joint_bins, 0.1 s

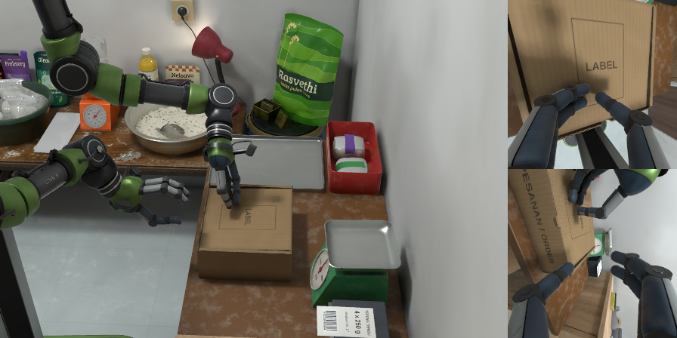R joints -67 -17 96 -32 -71 80, 372 6 163, 95 -6 -31, 30 -2 95, 53, tips 0 -36 145, 12 35 147, -12 34 147. L joints 4 3 75 61 -89 61, 484 95 111, 17 -38 -91, -25 -91 34, 9, tips 0 13 146, 12 -12 146, -12 -14 147. Torso joints 829. Base. Camera 517 -1112 1098, 2 80 -60, 100 -2 0

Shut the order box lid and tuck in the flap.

137 121 128 123 140 127 65 128 130 128 128 125 128 128 125 128 129 136 124 129 128 141 21 128 128 128 128 128 128 128 129 128 128 128 128 128
